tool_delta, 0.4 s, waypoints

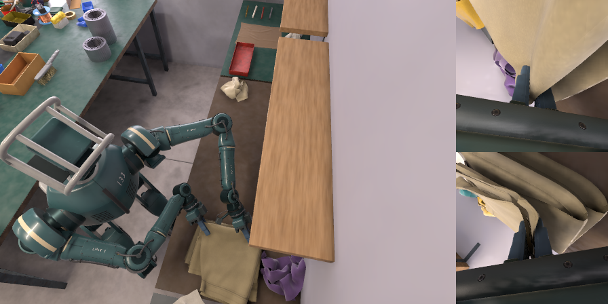R -87 1095 277, 51 56 -66, 13 71 70, 8. L 93 1091 242, 41 60 -68, 13 70 70, 8. Base. Camera 1929, 0 85 53, 100 0 0

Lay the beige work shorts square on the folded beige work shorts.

R499500498497501502496 L498498498499500501498 B500500500
